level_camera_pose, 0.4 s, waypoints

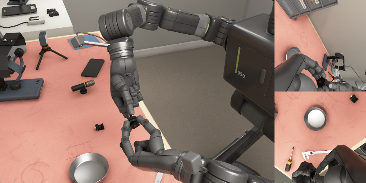R -17 397 466, 33 26 -91, -16 96 22, 0, tips 15 37 125, 16 55 125, 7 45 63, -10 43 56, -22 42 50. L -7 404 433, -34 -22 92, 84 -51 19, 14, tips 15 -30 124, 24 -59 125, 6 -60 125, -10 -43 56, -22 -42 51. Camera 616, 0 58 81, 100 0 0
R496599366533526409484596522000t500500500i500500500m500500500r500500500l500500500 L498601358466478592584449519014t500500500i500500500m500500500r500500500l500500500

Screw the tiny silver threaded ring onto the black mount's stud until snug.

R496599366533526409498596527000t503512496i502490497 L498601359466478592584449519000t503476491i497515494m500511495r499501500
